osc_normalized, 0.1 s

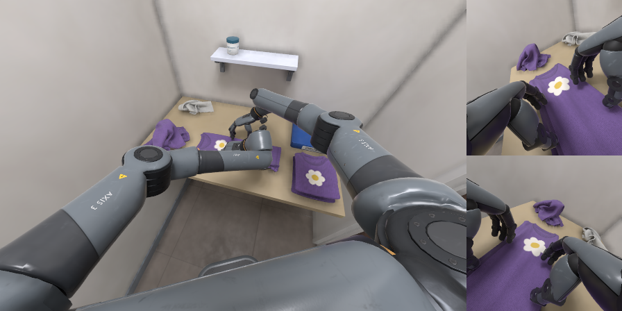R 677 -169 48, -18 10 -98, 46 89 1, 60, tips 17 9 123, 27 85 125, 6 85 124, -16 85 121. L 569 -120 47, 19 -10 -98, -47 -88 0, 60, tips 17 -9 123, 27 -85 125, 6 -85 125, -16 -85 121. Base. Head -12 52. Camera 124 -15 632, 60 -13 -79, -21 -98 0

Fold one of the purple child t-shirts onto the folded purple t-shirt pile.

[-0.003, 0.002, -0.020, 0.007, -0.001, -0.007, -0.25, 0.000, 0.000, 0.000, 0.000, 0.000, 0.000, 0.000, 0.000, 0.000, 0.000, 0.000, 0.000, 0.003, 0.001, -0.019, 0.008, 0.005, 0.000, -0.24, 0.000, 0.000, 0.000, 0.000, 0.000, 0.000, 0.000, 0.000, 0.000, 0.000, 0.000, 0.000, 0.000, 0.000, 0.000, 0.000, 0.000]
